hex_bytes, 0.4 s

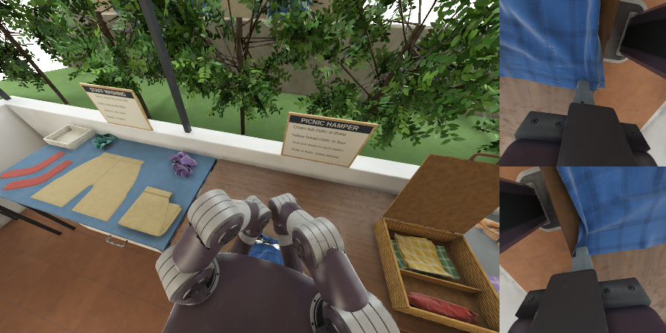R 170 944 111, 1 100 1, 30 -1 95, 0. L -49 945 173, 0 100 0, -30 1 -95, 0. Base. Head 15 48. Camera 958, 0 74 67, 100 0 0

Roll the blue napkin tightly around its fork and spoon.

7F77DA7F580A7FA801FFC80C837804800800800FFF800800800800800
